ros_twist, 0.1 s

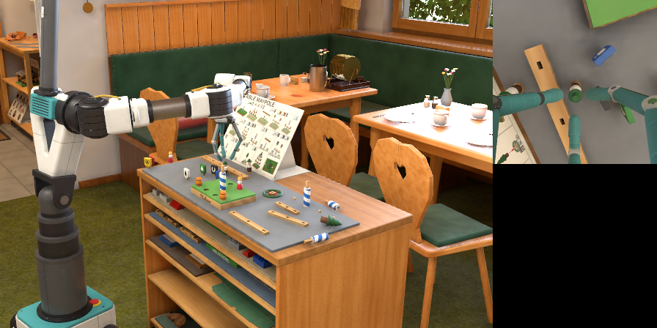R 667 -158 851, 0 0 -100, -50 87 0, 33, tips 0 -23 199, 20 11 199, -20 11 200. Base. Camera -987 -1862 1628, 68 66 -32, 69 -72 0

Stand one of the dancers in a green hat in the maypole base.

twist: {linear: {x: -0.003, y: -0.001, z: -0.042}, angular: {x: 0.00, y: 0.00, z: 0.00}}
gripper: {position: 0.033}
thumb: {thumb_x: 0.000, thumb_y: 0.000, thumb_z: 0.000}
index: {index_x: 0.000, index_y: 0.000, index_z: 0.000}
middle: {middle_x: 0.000, middle_y: 0.000, middle_z: 0.000}
cmd_vel: {linear: {x: 0.000, y: 0.000}, angular: {z: 0.00}}
